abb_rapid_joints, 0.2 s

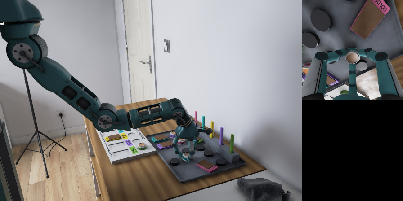R joints 12 34 64 23 -66 143, 619 -74 32, -1 0 -100, -93 -38 1, 36, tips 0 -27 152, 22 13 152, -23 13 152. Torso joints 687. Base. Camera 170 -941 618, 31 89 -32, 94 -34 -6
MoveAbsJ [12.0,34.3,64.4,23.1,-66.0,142.7], vmax, fine, tool0;
g_MoveTo 36.5;
Set_thumb [0.0,-27.4,152.0];
Set_index [22.5,13.0,152.0];
Set_middle [-22.8,13.1,152.4];
Set_torso [686.7];
Set_base [0.0,0.0,0.0];

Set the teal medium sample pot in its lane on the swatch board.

MoveAbsJ [8.8,31.4,73.0,22.2,-71.3,145.2], vmax, fine, tool0;
g_MoveTo 21.7;
Set_thumb [0.0,-16.5,147.5];
Set_index [9.3,5.5,145.8];
Set_middle [-8.4,4.5,145.8];
